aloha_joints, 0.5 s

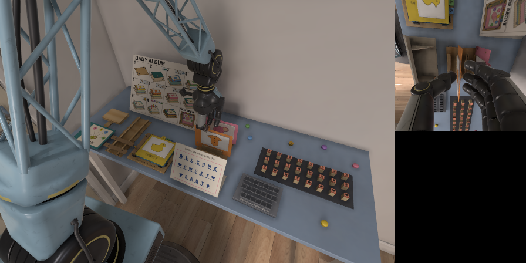R joints 8 22 -3 122 3 33 -8, 599 -100 970, 6 0 -100, 99 -9 6, 14, tips 0 -20 176, 30 17 178, 0 17 178, -30 17 178. Torso joints 506. Base. Camera 51 -281 1540, 63 26 -73, 34 -94 -4
[0.137, 0.378, -0.058, 2.134, 0.056, 0.570, -0.142, 0.09, 0.000, -0.020, 0.176, 0.030, 0.017, 0.178, 0.000, 0.017, 0.178, -0.030, 0.017, 0.178, 0.506, 0.000, 0.000, 0.000]

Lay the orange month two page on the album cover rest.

[0.137, 0.412, -0.058, 2.142, 0.056, 0.524, -0.142, 0.08, 0.000, -0.019, 0.176, 0.030, 0.016, 0.178, 0.000, 0.017, 0.178, -0.030, 0.016, 0.178, 0.506, 0.000, 0.000, 0.000]
